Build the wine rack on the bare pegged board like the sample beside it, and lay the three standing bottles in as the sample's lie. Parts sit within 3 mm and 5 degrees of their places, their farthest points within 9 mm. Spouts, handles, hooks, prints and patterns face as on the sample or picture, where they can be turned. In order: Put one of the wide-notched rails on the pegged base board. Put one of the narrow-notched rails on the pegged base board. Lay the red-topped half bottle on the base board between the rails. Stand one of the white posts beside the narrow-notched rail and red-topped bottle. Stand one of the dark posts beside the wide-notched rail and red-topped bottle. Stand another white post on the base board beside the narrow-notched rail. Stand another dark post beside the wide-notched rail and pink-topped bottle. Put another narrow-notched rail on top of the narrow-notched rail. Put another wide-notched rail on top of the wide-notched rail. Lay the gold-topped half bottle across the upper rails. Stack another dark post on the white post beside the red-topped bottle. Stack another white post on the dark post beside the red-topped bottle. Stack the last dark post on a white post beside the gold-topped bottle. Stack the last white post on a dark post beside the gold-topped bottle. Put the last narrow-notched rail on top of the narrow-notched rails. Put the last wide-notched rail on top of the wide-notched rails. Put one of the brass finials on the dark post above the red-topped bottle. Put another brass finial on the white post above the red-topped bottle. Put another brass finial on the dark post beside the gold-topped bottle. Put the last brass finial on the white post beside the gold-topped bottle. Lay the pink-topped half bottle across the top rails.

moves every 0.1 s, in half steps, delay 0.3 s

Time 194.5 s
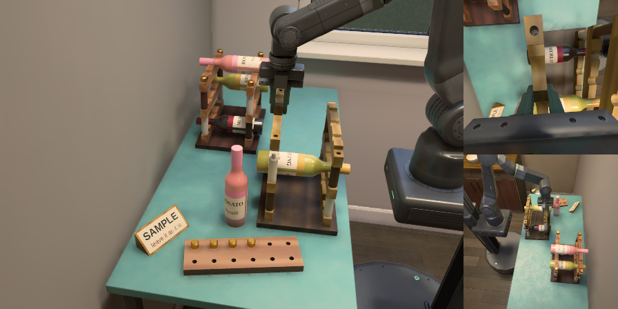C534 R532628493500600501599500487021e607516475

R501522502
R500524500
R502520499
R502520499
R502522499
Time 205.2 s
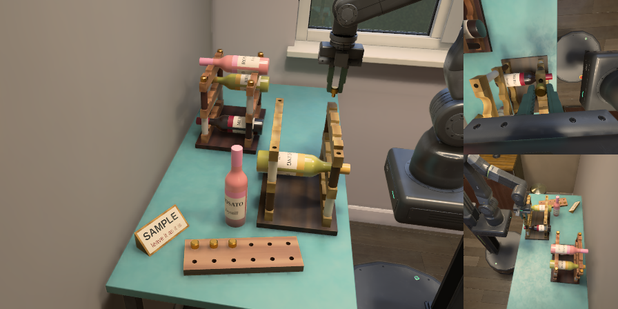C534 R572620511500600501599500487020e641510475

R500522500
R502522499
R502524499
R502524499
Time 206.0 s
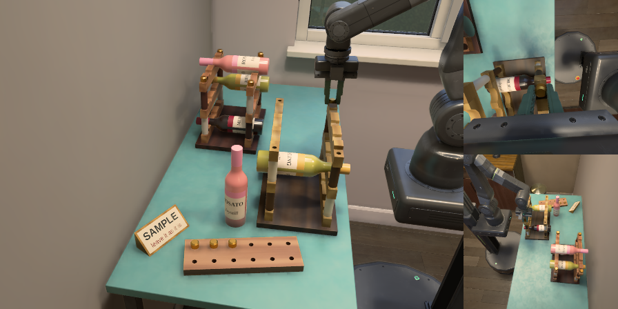C534 R572629511506600500599494487020e631511478

hold
R502498499
hold
hold
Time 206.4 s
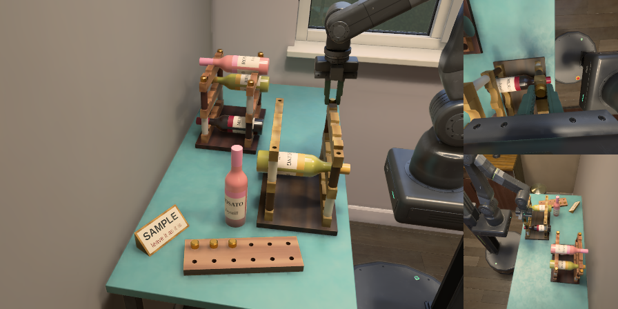C534 R572629511506600500599494487020e631511478

R502500499499500498513
hold
R502500499500500500500
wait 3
R500486500
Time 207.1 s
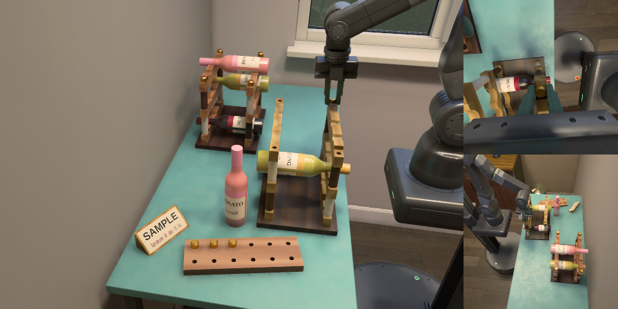C534 R572629511506600500599494487020e631511478

R500464500
R493454490500498500500
R478460473500492500500
R458474451500486500500
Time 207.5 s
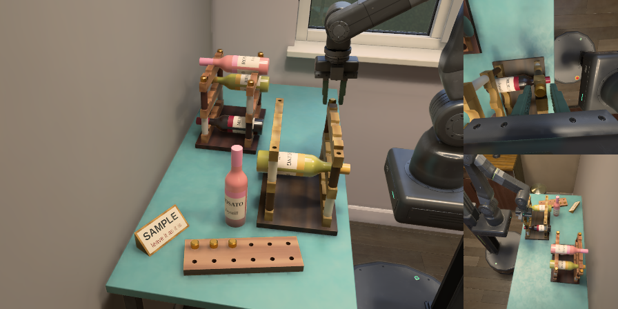C534 R572628511506600500599494487033e632511477

R443492432498482501500
R434502419498478501500
R429504414499478503500
R431504413499478503500
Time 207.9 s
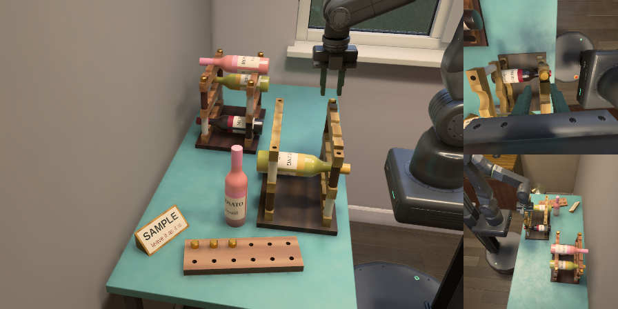C534 R568620505506600501600494492033e636511476

R429504414497478504500
R429504414497478504500
R429504414499476503500
R429502414499476503500
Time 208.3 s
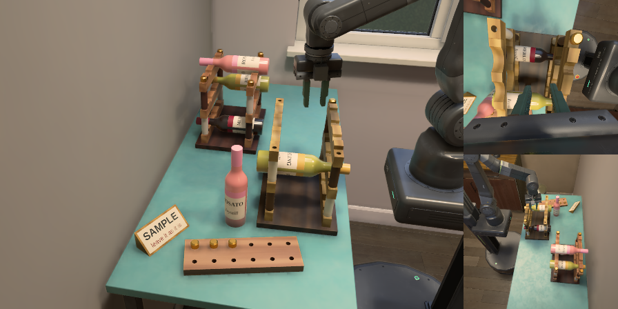C534 R553621487505600501600495508033e627512474

R430502416496478502500
R430504416496478502500
R430504416497478504500
R432504415499478503500
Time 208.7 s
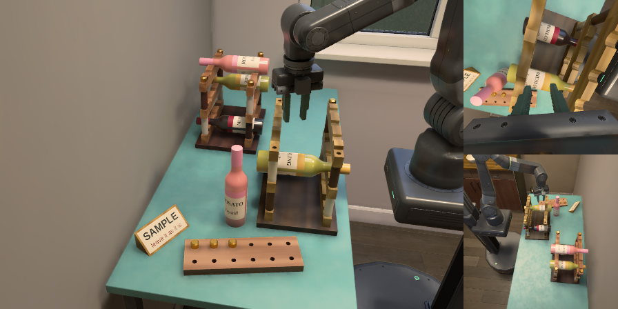C534 R538621469503600502597496526033e615514469

R432502415499478503500
R433506417497476504500
R434512419497478504500
R439530425499480503500
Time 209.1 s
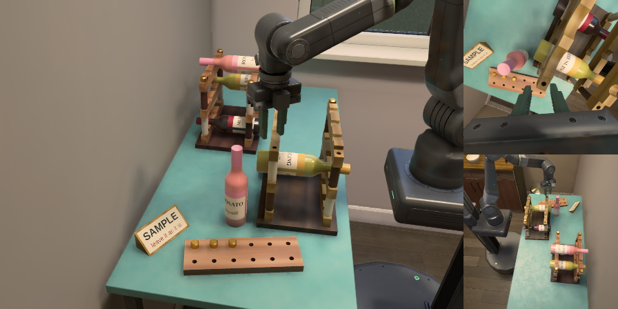C534 R523622451502600501591498541033e602519461

R447556437498482501500
R463582456498488501500
R482598477499494503500
R496604491
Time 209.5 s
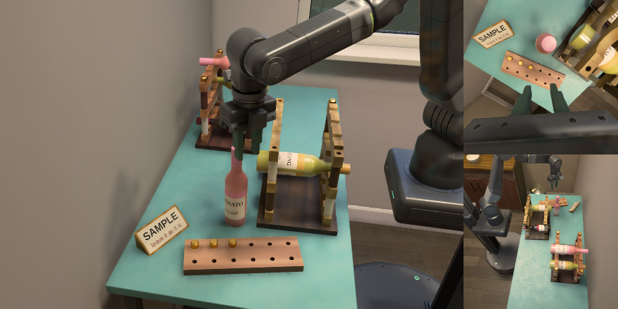C534 R509626433501600501583499555033e590527451

R502606499
R501606502498500501500
R502606504
R504592503
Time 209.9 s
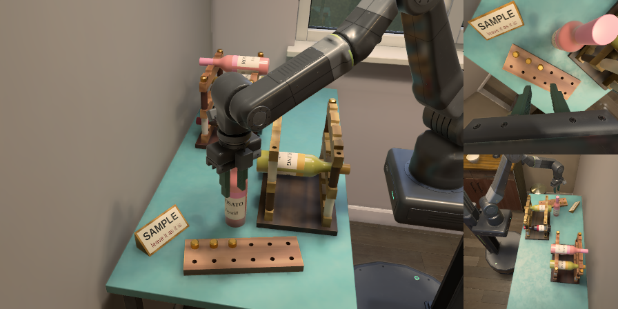C534 R503646426500600501580500561033e579537444

R504568503
R503538501
R501514502
hold
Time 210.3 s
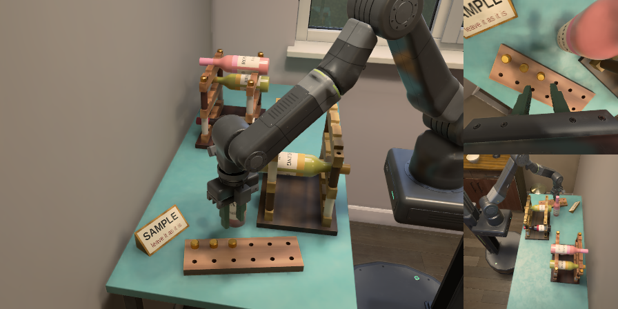C534 R503669426500600500580500561033e569546440

R503498501
hold
R503510501
R501530502
R501546502
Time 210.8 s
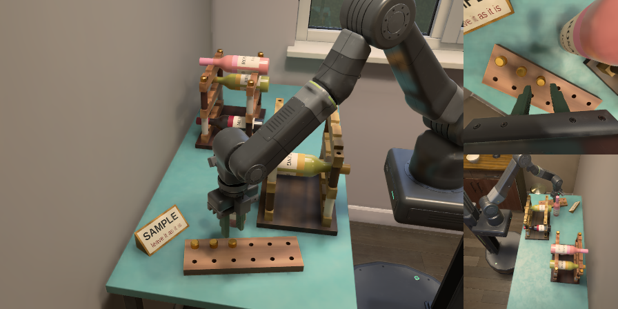C534 R503674426500600500580500561033e567549439

R501546502
R503532501
R503512501
hold
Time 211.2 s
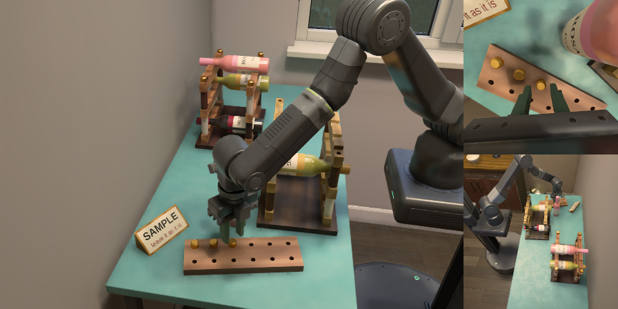C534 R503680426500600500580500561033e565553438

R501498502
R501498502500500500467
hold
hold
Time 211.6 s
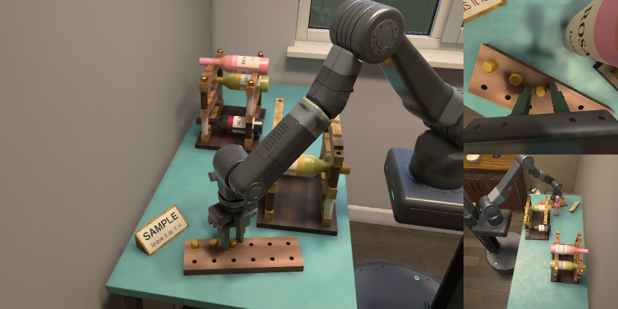C534 R503684426500600500580500561033e563555437

hold
hold
hold
R503486501
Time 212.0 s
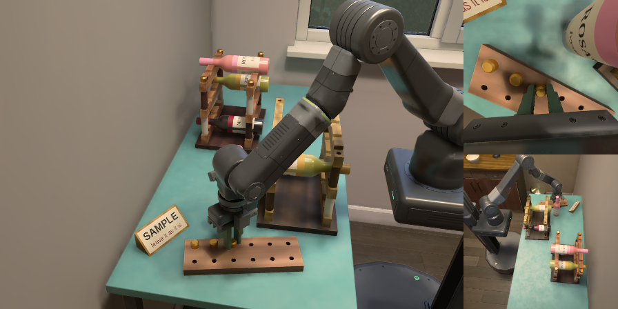C534 R503684426500600500580500561020e563555437

R503468501
R503440501
R503414501
R501396502
R501390502
R501388502
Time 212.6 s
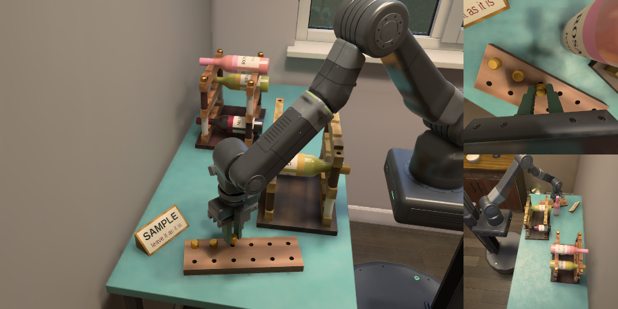C534 R503678426500600500580500561020e566551438

R503386501
R504386503
R504386505
R509392518500504500500
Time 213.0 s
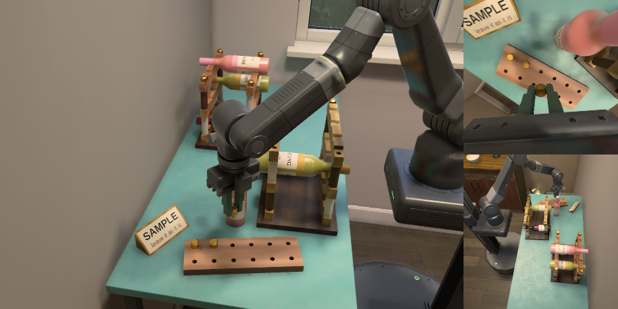C534 R503655426500600500580500561020e575540443

R514400538500508500500
R523418562500514500500
R532444584500522500500
R537466598502526499500
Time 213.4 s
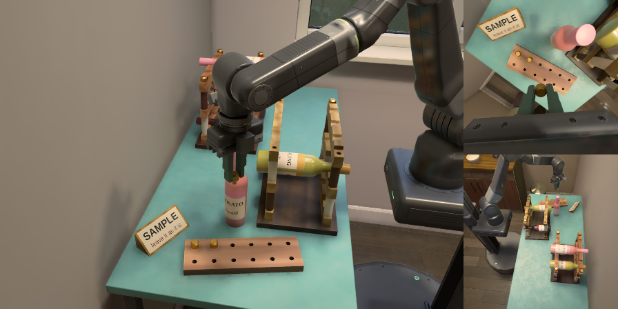C534 R504631427500600500580500560020e585531448

R539480603502526499500
R540486605500526500500
R541488607500526500500
R543488606500526500500
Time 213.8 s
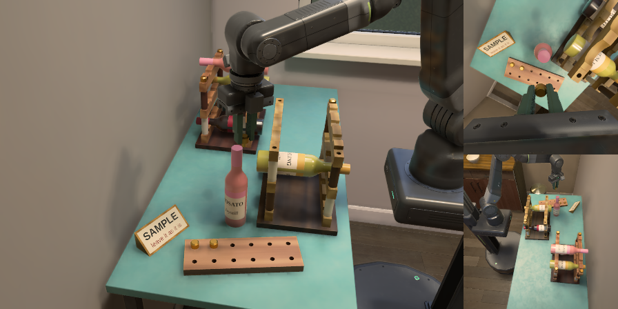C534 R509618444500600500588500547020e594523457

R543488606502526499500
R540488605502526499500
R540488605502526499500
R540488605500526500500
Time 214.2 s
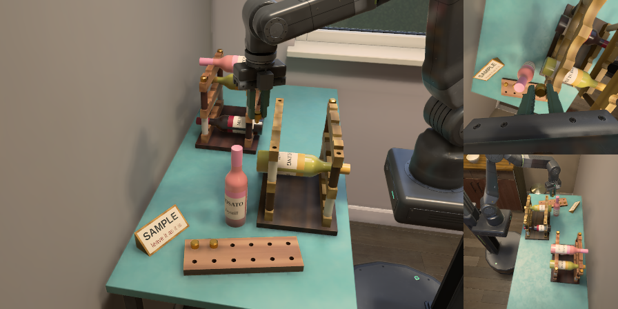C534 R518616467500600500596500529020e602518467

R540488605500526500500
R539488603502526499500
R541488602502526499500
R535498590502522499500
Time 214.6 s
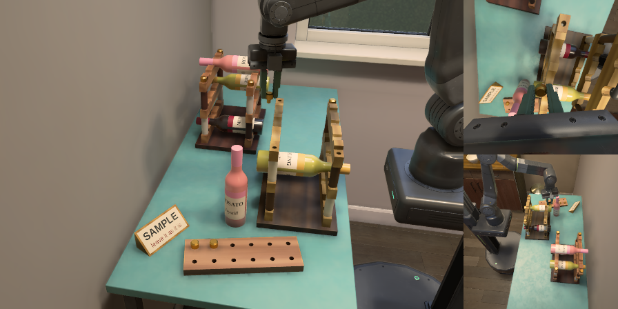C534 R526613489500600500600500510020e609516474

R525516566502516499500
R514534538502510499500
R507542514
R503536501
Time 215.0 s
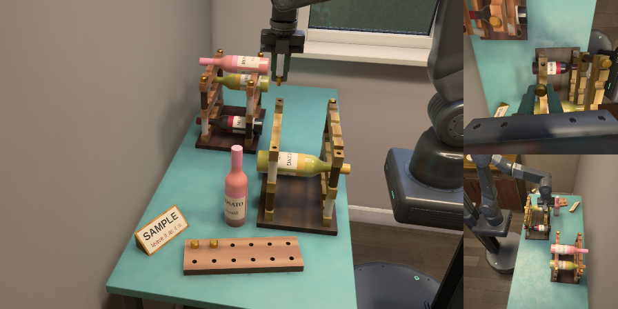C534 R534612511500600500600500491020e612515480

hold
hold
hold
hold
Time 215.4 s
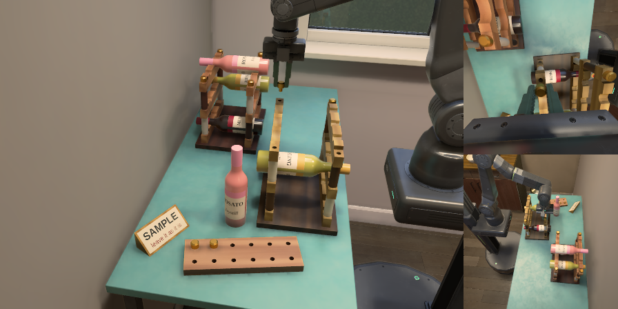C534 R535620516501600500599499487020e609516482

hold
hold
R504498498
hold
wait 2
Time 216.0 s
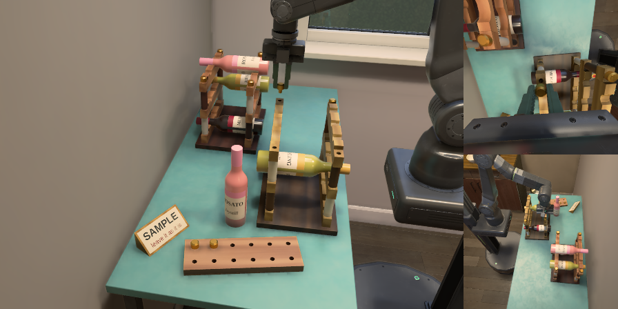C534 R535620516501600500599499487020e609516482

R503514501
R503530501
R503530501
R502522499
R502520499
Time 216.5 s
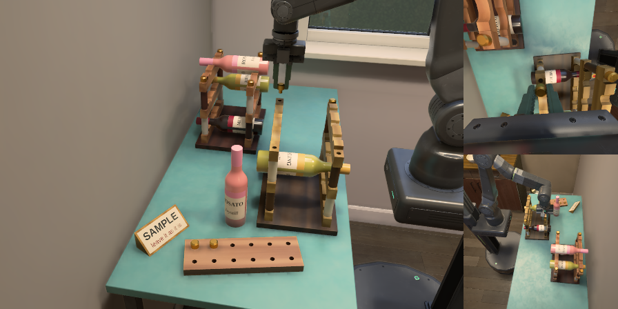C534 R536621516501600500599499487020e608516482

R502522499
R502522499
R503524501
R503518501
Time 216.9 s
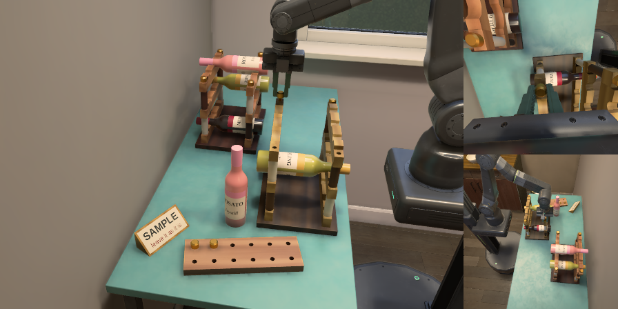C534 R536627516501600500599499487020e605517483

R504512498
R504506498
R504500498
hold
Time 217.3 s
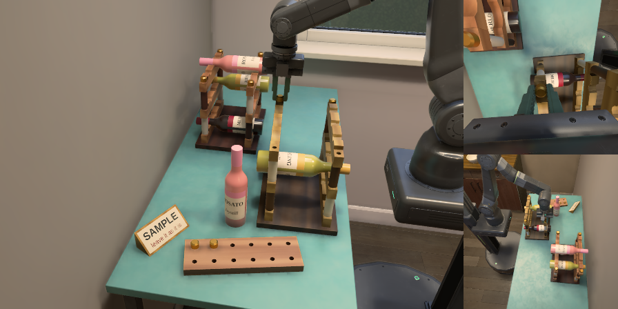C534 R536629516500600501599500487020e604518484

hold
R503500501500500500513
hold
hold
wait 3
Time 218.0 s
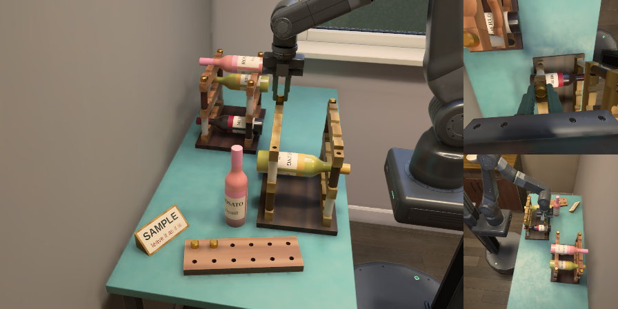C534 R536629516500600500599500487020e604518483

R502494499
R501474497
R499454494
R490452476500498500500
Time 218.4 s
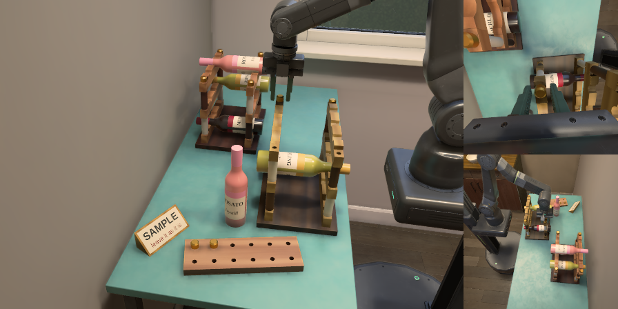C534 R536630516500600500599500487033e604518483

R480466454500494500500
R467486427500490500500
R455498408500488500500
R453502398500488500500
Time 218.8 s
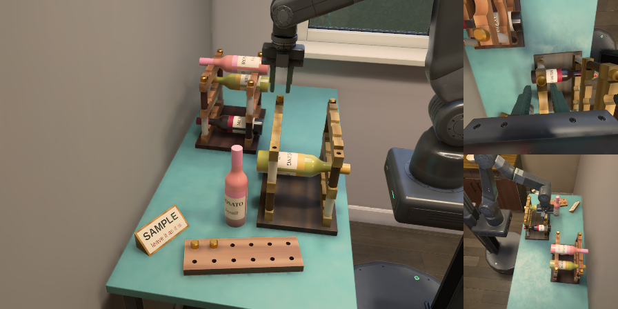C534 R534621513500600500599500488033e608516482

R453502398498488501500
R454502400498488501500
R451504399498488501500
R451504399498488501500
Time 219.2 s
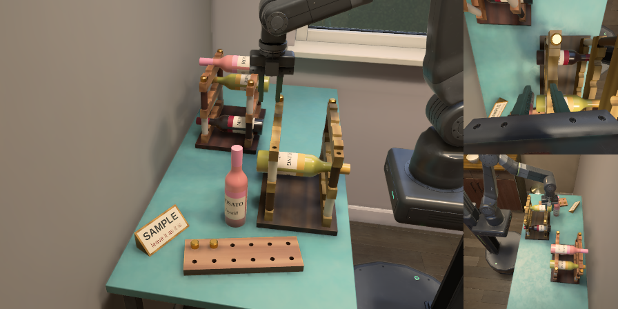C534 R525621493500600501600500497033e605517476

R454504400498488501500
R454502400498486501500
R454502400498486501500
R452502401500488500500
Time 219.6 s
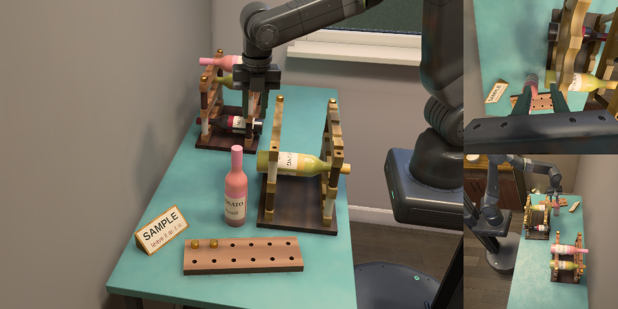C534 R514622471500600500600500506033e597520469

R452504401500488500500
R454508400498488501500
R455516404499488503500
R461538415499490503500
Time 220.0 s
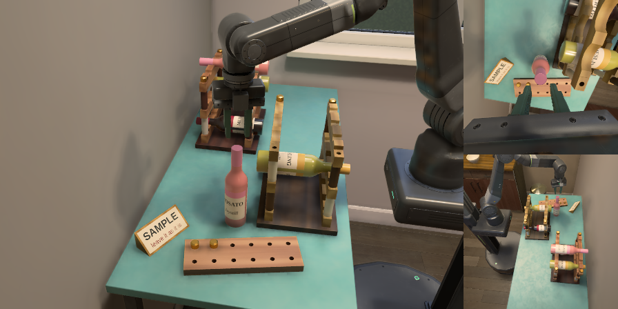C534 R503622449501600501599499515033e589526459

R467564432498492501500
R479588457498494501500
R490602480
R500608496
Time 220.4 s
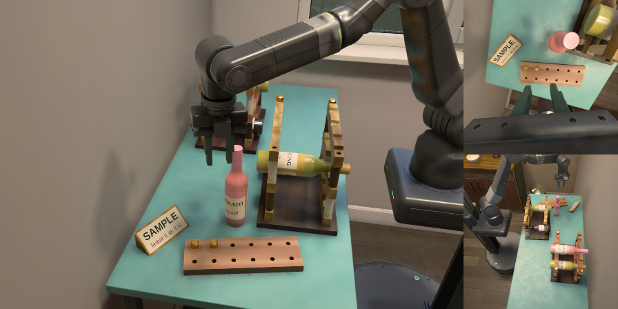C534 R494629429500600501597500523033e580534449

R503610501
R503608501
R503602501
R504582503
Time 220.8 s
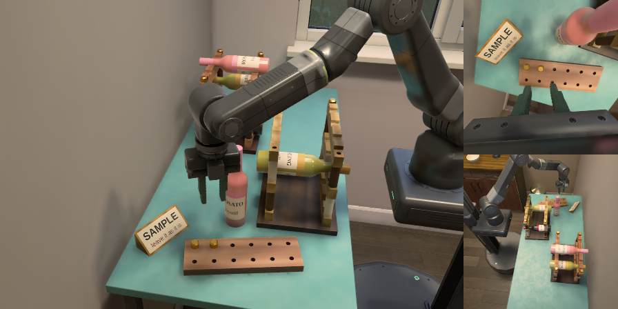C534 R492651425500600500597500525033e571544443

R504556503
R502528504
hold
hold
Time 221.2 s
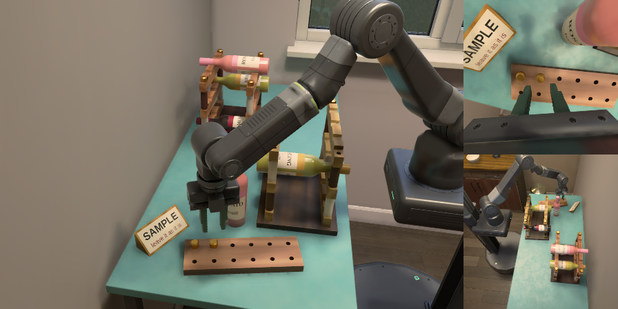C534 R492672425500600500597500525033e563554439

hold
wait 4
R501518502
R501540502
R501548502
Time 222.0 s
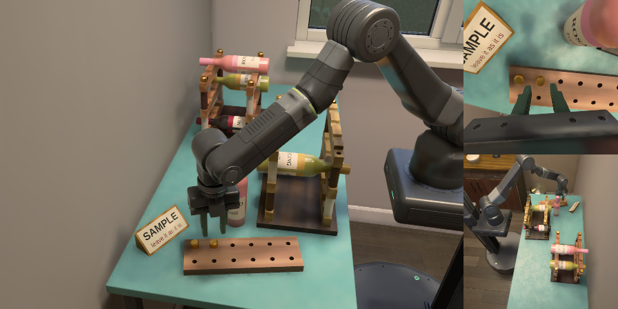C534 R492674425500600500597500525033e562555439

R504540503500498500500
R504522503
R503506501500500500500
hold
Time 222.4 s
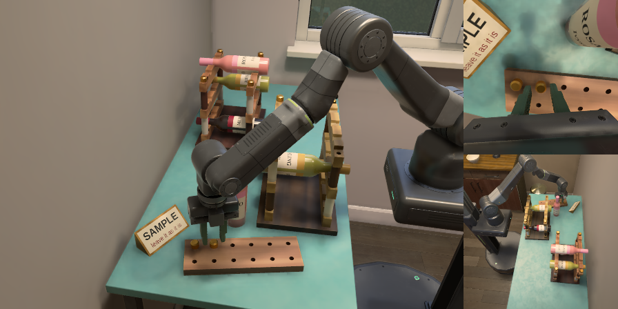C534 R491682425500600500597500525033e559560438

R503498501500500500467
hold
hold
hold
hold
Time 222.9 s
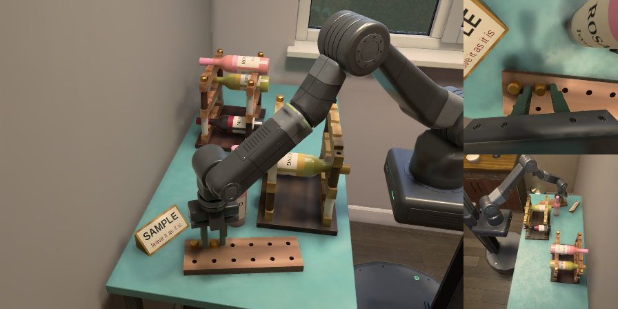C534 R492684425500600500597500526033e558561437

hold
R501494502
R501478502
R503456501
R505428502
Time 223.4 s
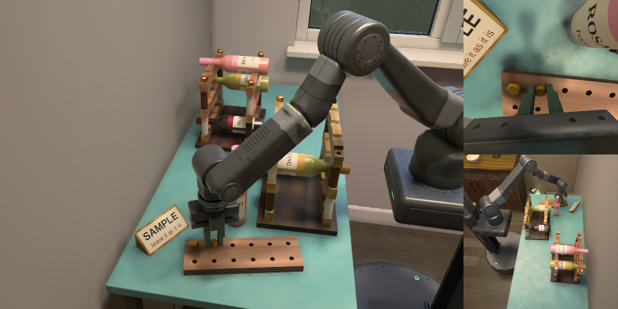C534 R492684425500600500597500526020e558561437

R508408503
R519398506500504500500
R534400510500506500500
R555408518500508500500
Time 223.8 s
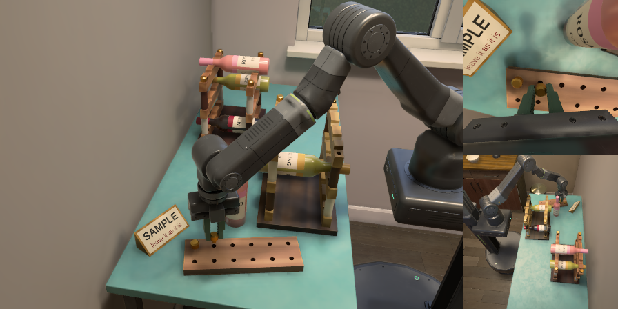C534 R492676425500600500597500526020e561556439

R570418521500510500500
R581428525499512498500
R589436528501514497500
R592442529502514499500
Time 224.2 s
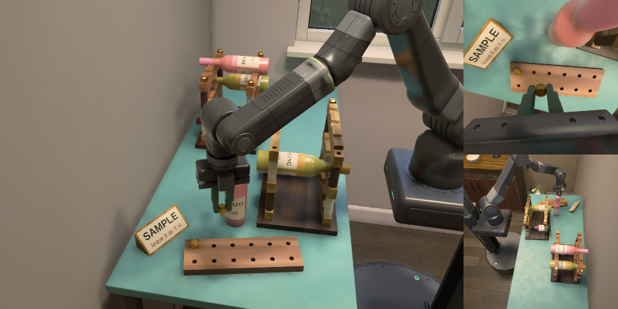C534 R499655427499600500598501522020e573542443

R592442529500514500500
R592442529499514498500
R591442527499514498500
R591442527502514499500
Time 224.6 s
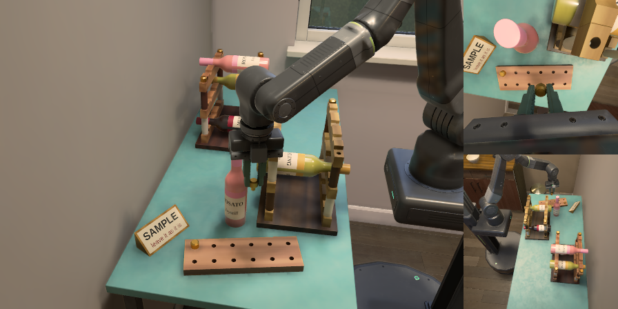C534 R517641433499600500599501512020e590527450

R592440529502514499500
R592442529499514498500
R591442527499514498500
R586444525500512500500
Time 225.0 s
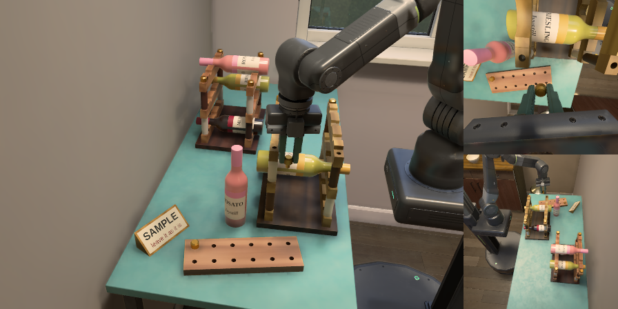C534 R536629439500600500600500502020e610517458

R578452524500512500500
R561478519499510498500
R539508512501506497500
R516532506
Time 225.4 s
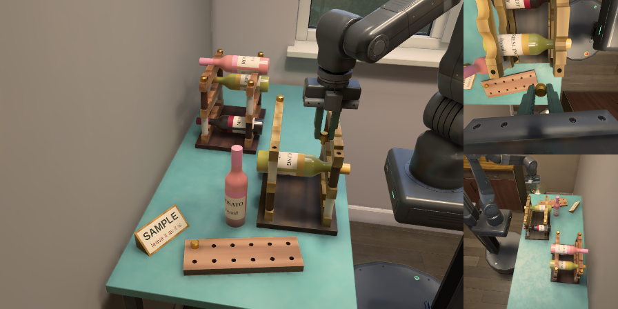C534 R555616445499600500600501492020e632511469

R503540501
R500526500
R500508500
hold
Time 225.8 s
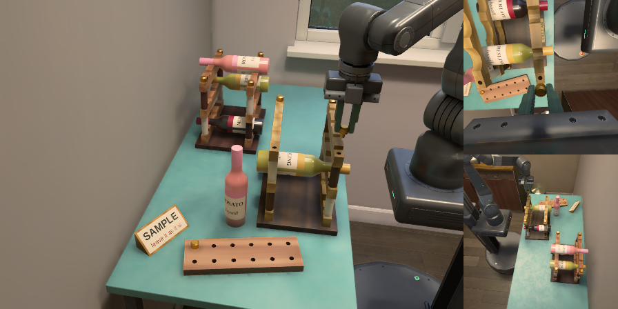C534 R564616448500600500599500487020e639511473

hold
hold
hold
R500500500
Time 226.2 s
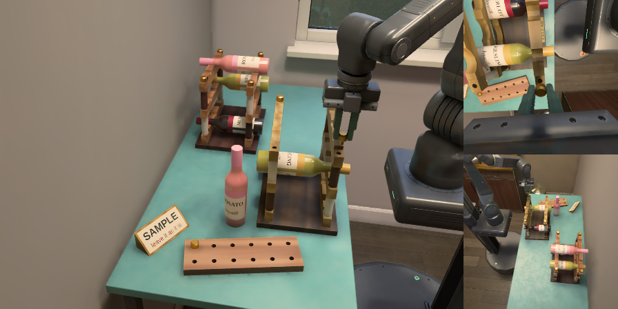C534 R564620447500600500599500487020e637511472

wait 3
R498516501
R498530501
R498530501
R500520500
R501520502
R501522502
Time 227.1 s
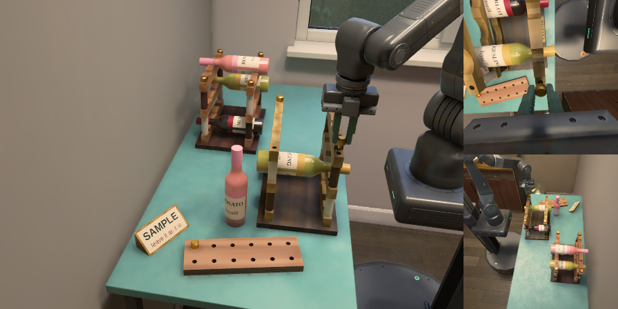C534 R564623447501600501599500487020e635511471

R501524502
R501524502
R501518502
hold
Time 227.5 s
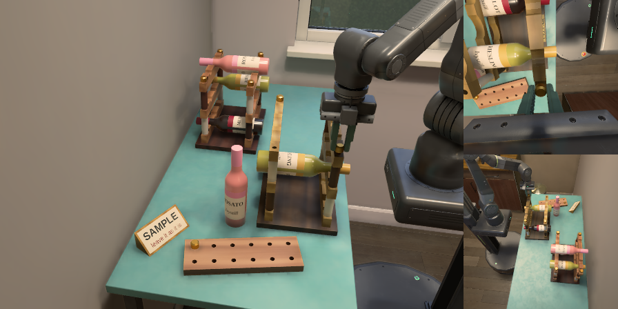C534 R564628447500600500599500487020e632511469

R503506501
R503500501
R501498502
hold
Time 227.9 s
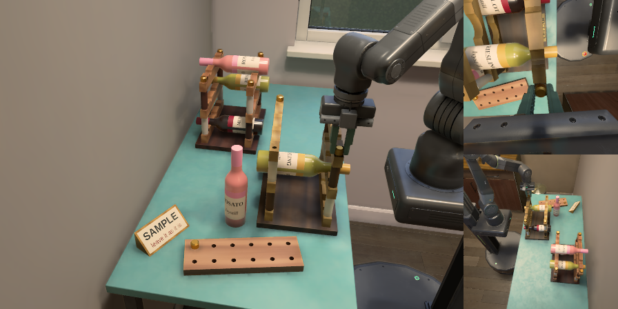C534 R564630447500600500599500487020e631511468

hold
R501500502500500500513
hold
hold
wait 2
